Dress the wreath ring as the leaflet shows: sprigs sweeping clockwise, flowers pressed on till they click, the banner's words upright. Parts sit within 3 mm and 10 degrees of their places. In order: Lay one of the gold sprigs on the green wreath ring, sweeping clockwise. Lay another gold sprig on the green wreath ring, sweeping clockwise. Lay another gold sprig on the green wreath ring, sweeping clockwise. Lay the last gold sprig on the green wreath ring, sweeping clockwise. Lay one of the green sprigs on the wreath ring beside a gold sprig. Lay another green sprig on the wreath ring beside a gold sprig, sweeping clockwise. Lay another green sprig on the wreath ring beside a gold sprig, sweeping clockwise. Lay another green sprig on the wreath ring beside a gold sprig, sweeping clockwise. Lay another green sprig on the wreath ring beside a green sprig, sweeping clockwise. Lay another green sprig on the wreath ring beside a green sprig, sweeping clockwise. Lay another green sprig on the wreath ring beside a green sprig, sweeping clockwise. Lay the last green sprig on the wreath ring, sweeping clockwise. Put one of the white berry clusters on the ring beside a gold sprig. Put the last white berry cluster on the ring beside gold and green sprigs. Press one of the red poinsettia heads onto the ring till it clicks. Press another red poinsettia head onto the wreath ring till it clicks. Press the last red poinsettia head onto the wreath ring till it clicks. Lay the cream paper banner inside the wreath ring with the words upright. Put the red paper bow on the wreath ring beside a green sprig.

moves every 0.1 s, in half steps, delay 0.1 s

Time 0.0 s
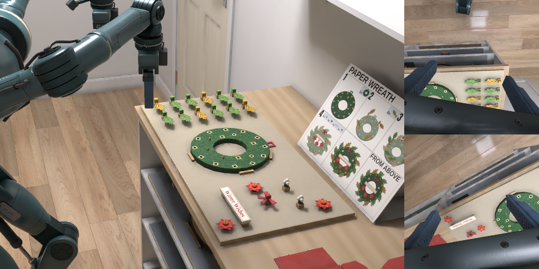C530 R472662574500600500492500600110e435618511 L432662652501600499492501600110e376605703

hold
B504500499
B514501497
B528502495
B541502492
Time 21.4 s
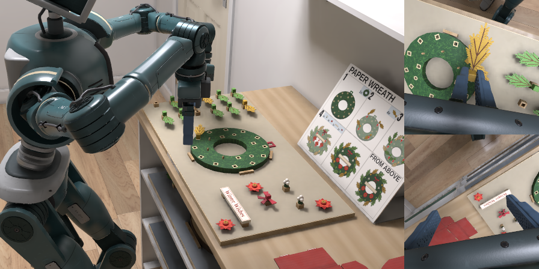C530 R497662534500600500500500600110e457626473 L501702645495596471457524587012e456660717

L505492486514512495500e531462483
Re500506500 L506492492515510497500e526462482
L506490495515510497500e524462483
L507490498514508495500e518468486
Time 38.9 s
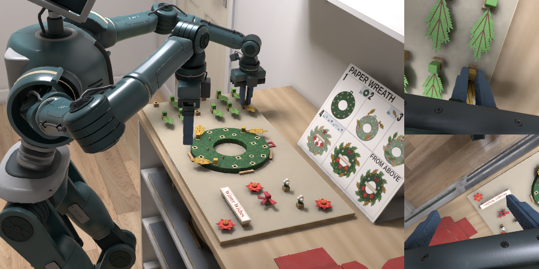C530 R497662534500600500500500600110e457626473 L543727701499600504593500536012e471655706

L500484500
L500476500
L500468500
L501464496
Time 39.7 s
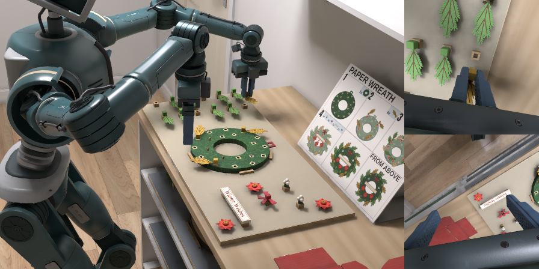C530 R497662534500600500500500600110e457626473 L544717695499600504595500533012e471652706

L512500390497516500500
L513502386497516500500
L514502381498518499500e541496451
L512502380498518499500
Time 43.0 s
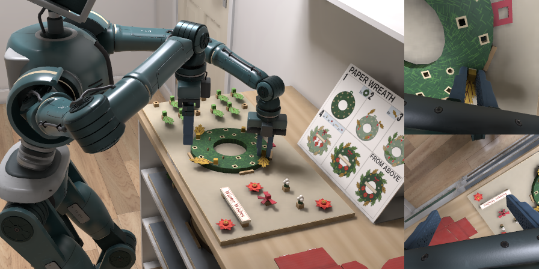C530 R497662534500600500500500600110e457626473 L552726616500600501600500492021e495657662

L500500500
L500494500
L500476500
L499460504
L494470521500498500500
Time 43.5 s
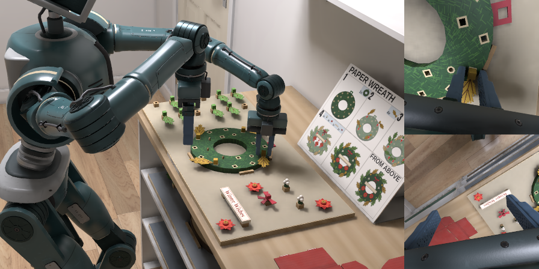C530 R497662534499600500500500600110e457626473 L552724616500600501600500492022e495656662

L490488543500494500500e490484545
L483498571500488500500e484488569
L476500590500486500500e475490582
L469502605502484501500e464488591
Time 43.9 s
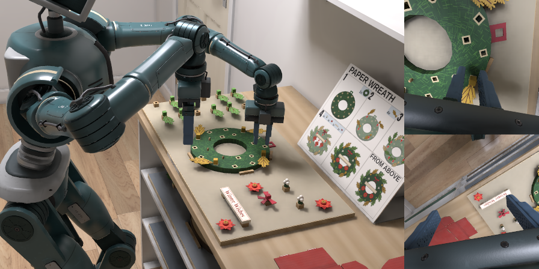C530 R497662534500600500500500600110e457625473 L550720625500600501600500497022e492653671

L469500608502482501500
L470500611502482501500
L470500611502484501500
L470500611502484501500
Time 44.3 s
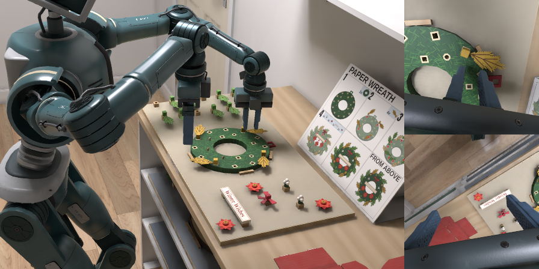C530 R497662534500600500500500600110e457626473 L543720649500600502599500510022e484651691

L468500612502482501500e448494563
L468500612502482501500e443494560
L472498608502484501500e444498553
L472500605502484501500e447500545
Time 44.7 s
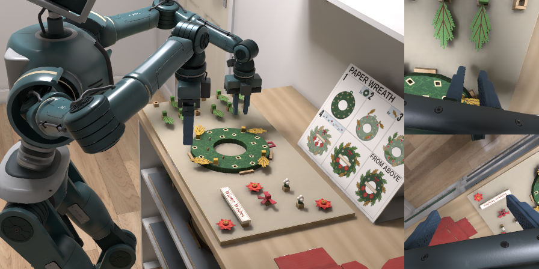C530 R497662534499600500500500600110e457626473 L536720673499600503597500523022e472651706

L473500596502484501500e455498536
L479500575502488501500
L488500549502492501500
L494506524
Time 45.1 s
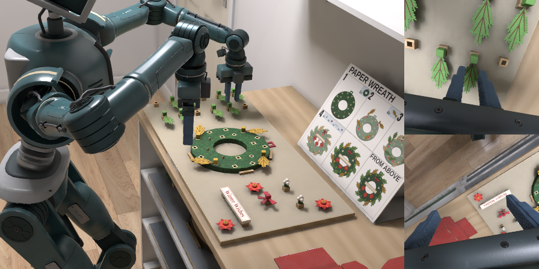C530 R497662534499600500500500600110e457626473 L531720693498600503594500533022e462650714

L498508506
L500506500
hold
hold
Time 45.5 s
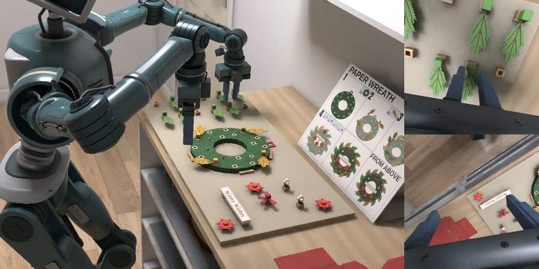C530 R497662534500600500500500600110e457626473 L530721696498600504594501535022e461651714

L500502500
L500514497500500497500
L500526497500498497492
L498526499
L500520500
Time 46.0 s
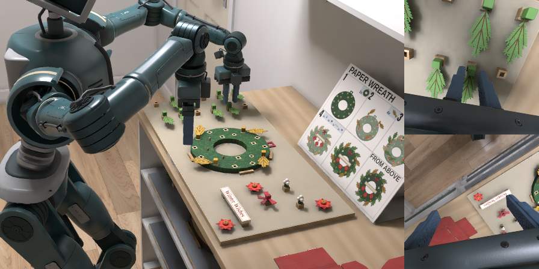C530 R497662534500600500500500600110e457626473 L530724696499600504594500535021e460652714

L500512500
hold
hold
hold
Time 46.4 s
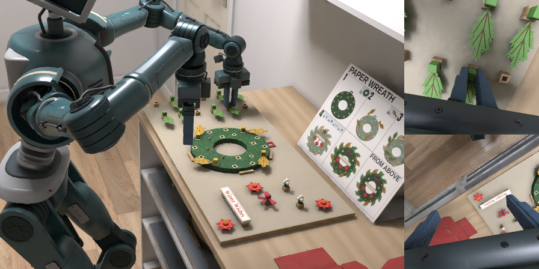C530 R497662534500600500500500600110e457626473 L530727696499600504593500536014e461653714

hold
hold
L500500500500500500497
L500502500
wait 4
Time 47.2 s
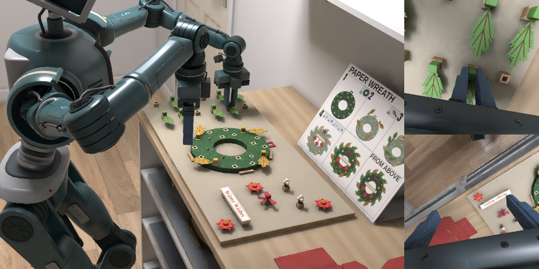C530 R497662534500600500500500600110e457626473 L530727696499600504593500536012e461653714

hold
L500498500
L500492500
L500484500
L500476500
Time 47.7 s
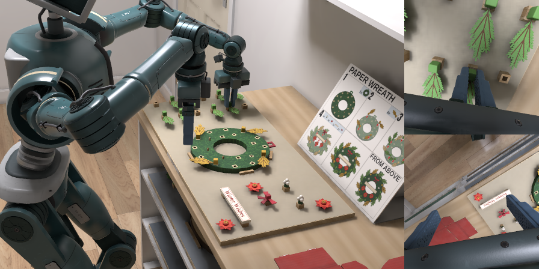C530 R497662534499600500500500600110e457626473 L530727696499600504593500536012e461653714

L502468501
L502464497
L508468481
L515474461
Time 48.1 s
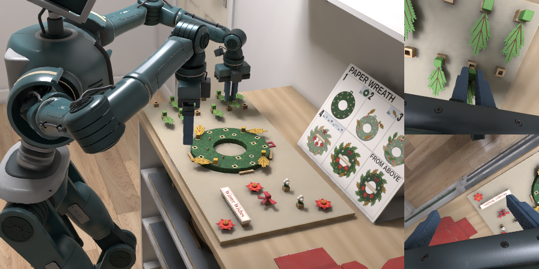C530 R497662534500600500500500600110e457626473 L530720696499600504593500536012e460651715

L525486436498498499500e535486474
L532496413498496499500
L537500400498496499500
L540500394498496499500
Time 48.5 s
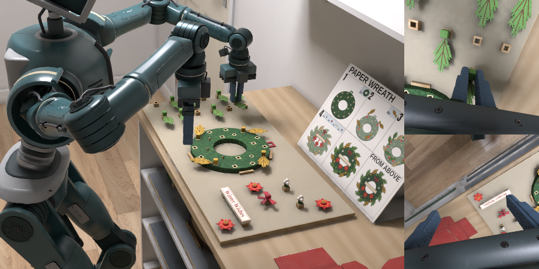C530 R497662534500600500500500600110e457626473 L535717683499600503593499537012e467649710

L540500390498496499500
L540500390498496499500
L541500392497496498500e556498425
L540502394497496498500
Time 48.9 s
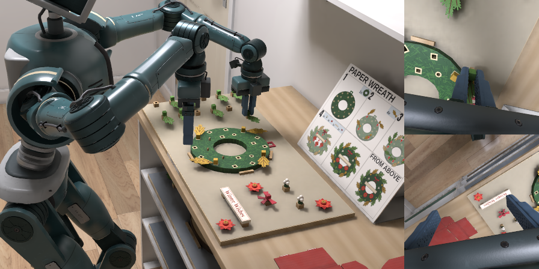C530 R497662534500600500500500600110e457626473 L544717659500600502592500540012e480650696

L539504398497496498500
L534512407498496499500
L527516427
L518520451498498499500
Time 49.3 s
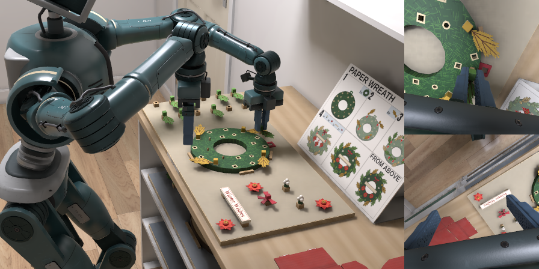C530 R497662534500600500500500600110e457626473 L552718637500600500590500543012e490652678

L511516476
L503512492
L500506500
hold
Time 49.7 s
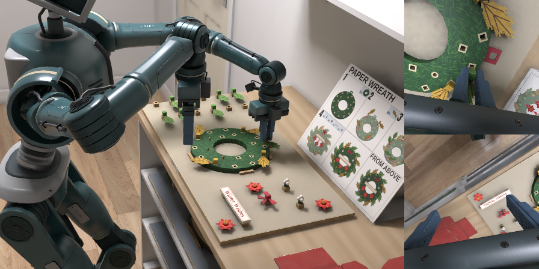C530 R497662534500600500500500600110e457626473 L555721630501600499590500544012e492655671

hold
L500500500
L500502500502500501500
L500504500503500502500
L500508500
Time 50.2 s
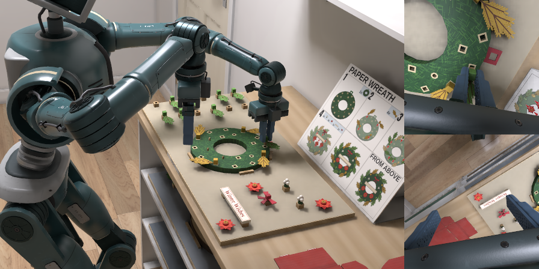C530 R497662534500600500500500600110e457626473 L555722630501600500590500544012e493655671

L502510501
L500510500
L500512500
L500512500
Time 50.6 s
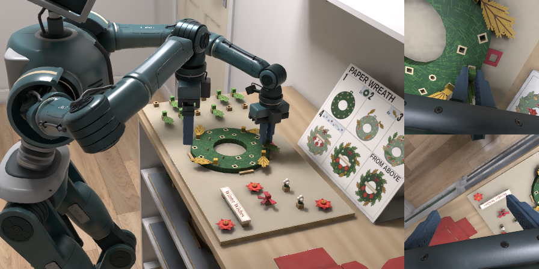C530 R497662534500600500500500600110e457626473 L555724630500600501590500544012e493656670

L500512500
L500510500
L500506500
hold
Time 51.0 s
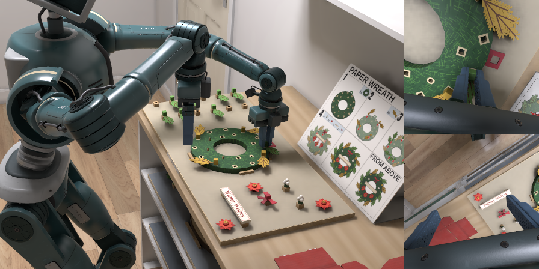C530 R497662534500600500500500600110e457626473 L555726630500600501590500544012e493657670

hold
L500500500500500500510
hold
hold
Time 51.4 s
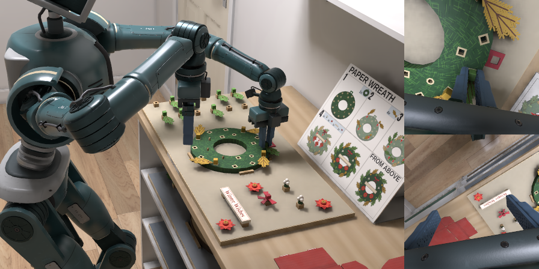C530 R497662534500600500500500600110e457626473 L555726630500600501590500544017e493657670

hold
L500488500e500484500
L500468500
L498464509
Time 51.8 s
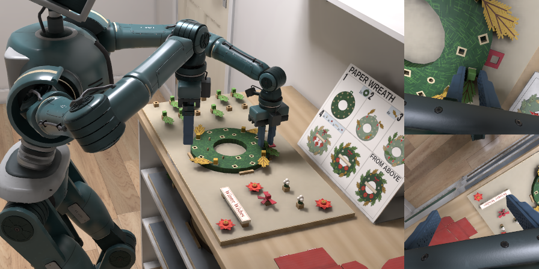C530 R497662534500600500500500600110e457625473 L555724630500600501590500544022e493656670

L493480528500502500500
L490492555
L485498582502502501500
L480500601502502501500
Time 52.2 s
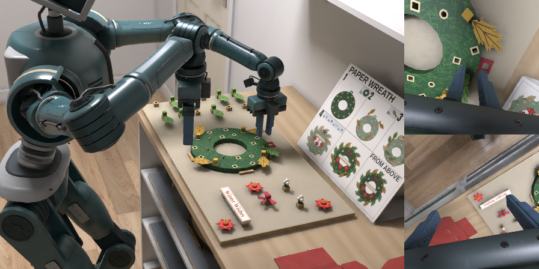C530 R497662533499600500500500600110e457625473 L553720639500600501590500543022e491653676

Re499500502 L476500608502504501500e461492576
L476500613e459494572
L474500614502502501500e454498568
L476500613502504501500e456498560
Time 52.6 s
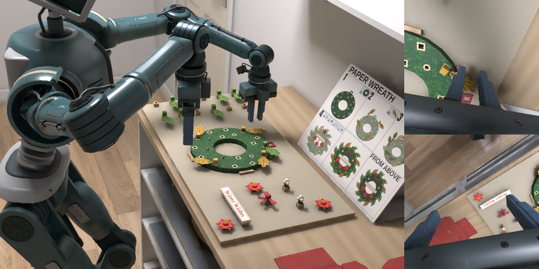C530 R497662533499600500500500600110e457625473 L548720663500600502591499541022e483652692

L477500614e457494552
L476500616502502501500
L477500614502504501500
L478500612
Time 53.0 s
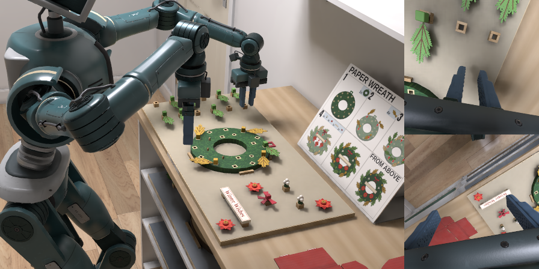C530 R497662534500600500500500600110e457625473 L542720688499600503592500538022e473651704

L476500616502502501500
L476500613502502501500
Re498500499 L477500604500504500500e475500519
L482500588e482498514
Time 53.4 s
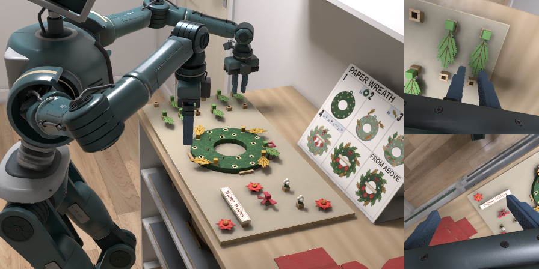C530 R497662534500600500500500600110e457625473 L537720712499600503593500536022e465653712

L487500566502502501500
L493502538
L496506518
L500508503
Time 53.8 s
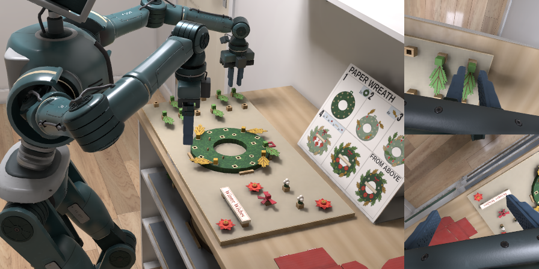C530 R497662534500600500500500600110e457625473 L535721725498600504594500535022e462653713

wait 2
L500500500
hold
L500506500
L498520499
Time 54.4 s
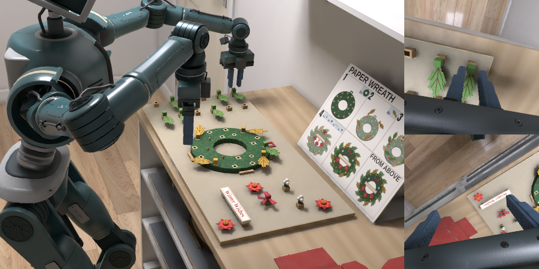C530 R497662534500600500500500600110e457625473 L535722725498600504594500535022e462653713

L498526499501498498493
L500524500
L500516500
hold
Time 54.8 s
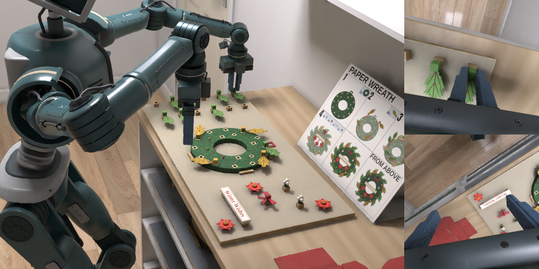C530 R497662534500600500500500600110e457625473 L535726725499600504593499536015e462655713

hold
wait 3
L500502500500500500497
hold
L500502500
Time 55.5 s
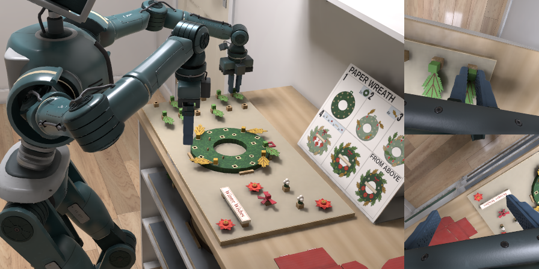C530 R497662534500600500500500600110e457625473 L535727725499600504593499536015e463656713

hold
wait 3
L500498500
L500492500
L500484500
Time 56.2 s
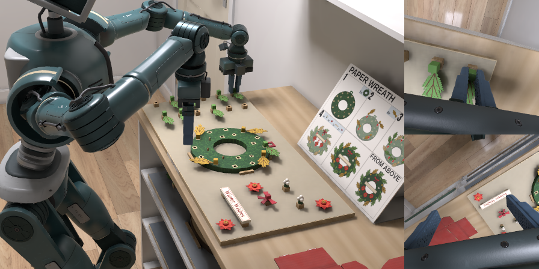C530 R497662534500600500500500600110e457625473 L535727725499600504593499536012e463656713

L500478500
L500468500
L500464497500498500500
L498468480498488499500
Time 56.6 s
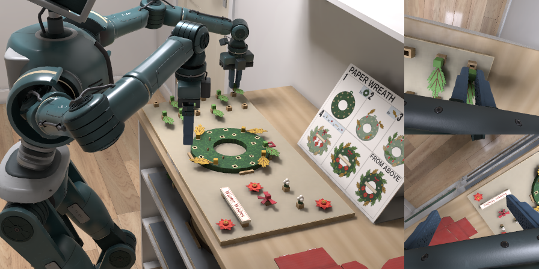C530 R497662534500600500500500600110e457625473 L535721725499600504593499536012e462654714

L494474459498472499500
L490486431500454497500e489486507
L488496407500438497500e495488504
L487502393500428497500e497490500
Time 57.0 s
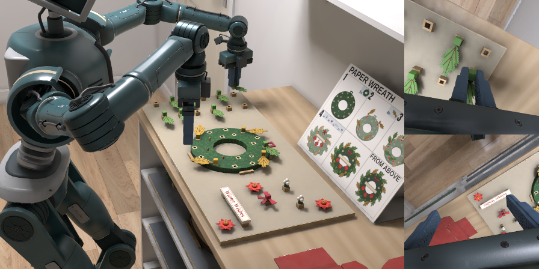C530 R497662534500600500500500600110e457625473 L533717713500600503581498559012e459651715

L486502388498422496500e505494496
L484500384497420498500e512492491
L483500385497420498500
L485500382497420498500
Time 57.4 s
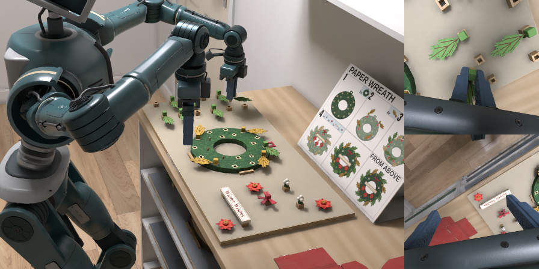C530 R497662534499600500500500600110e457625473 L530717688500600502535498593012e460649714

L486502385497422498500
L485506389498424499500
L486510401497430500500e536494470
L489516420496444499500
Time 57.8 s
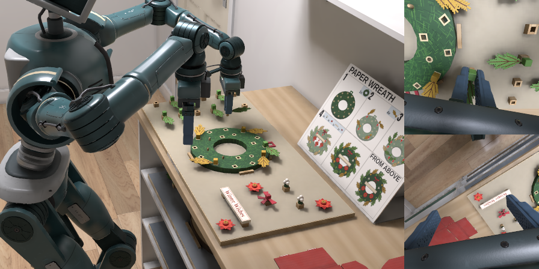C530 R497662534500600500500500600110e457625473 L527718664501600501480499598012e467649710

L492520445498460499500
L497518472498480499500
L501512493
L500506500500498500500
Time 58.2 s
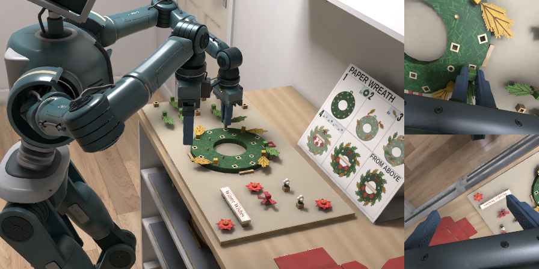C530 R497662534499600500500500600110e457625473 L525721654501600499457501590012e472650705

hold
hold
hold
L502500501499502502500
L502502504498502503500
